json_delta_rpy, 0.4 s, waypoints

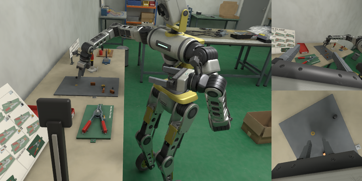R 417 -454 72, 21 -20 -96, -70 -72 -1, 36. L 332 241 346, 41 -91 -7, -91 -41 2, 110. Base. Camera 802 755 648, -51 -72 -48, -83 55 6

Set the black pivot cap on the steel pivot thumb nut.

{"right": {"position": {"x": -15.7, "y": -109.3, "z": -10.0}, "rotation": {"roll": -3.8, "pitch": -3.2, "yaw": 0.2}}, "left": {"position": {"x": 0.0, "y": -0.1, "z": 0.0}}, "base": {"forward": -0.1, "left": 0.0, "turn_left": 0.0}}
